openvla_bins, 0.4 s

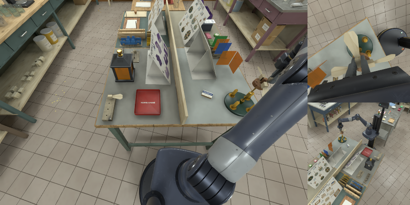R 608 -117 642, 1 54 84, -25 82 -52, 15. Base. Camera 1590, 0 -54 -84

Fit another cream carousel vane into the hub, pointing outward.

128 129 130 128 128 128 0 128 128 128
